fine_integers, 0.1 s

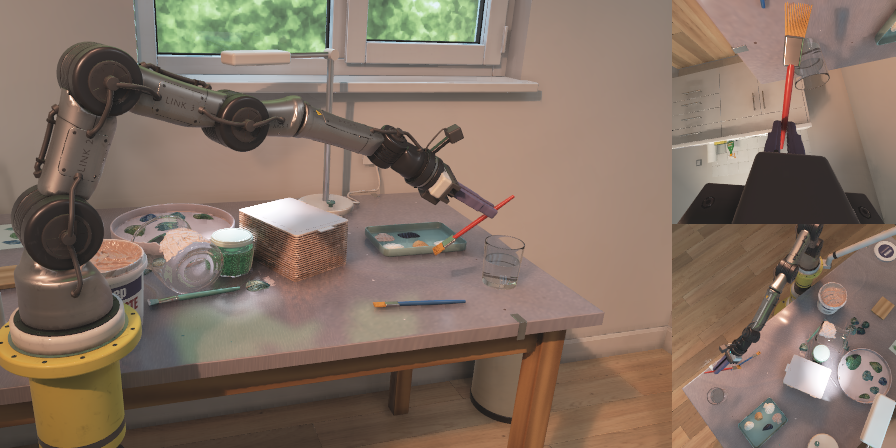R 615 -378 193, 59 -64 -50, 80 55 23, 8. Camera -459 -617 541, 83 43 -34, 47 -88 4
61487,-37795,19264,11024,18028,-3362,801

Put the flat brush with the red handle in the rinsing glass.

64040,-40148,21506,10705,16432,-3342,20
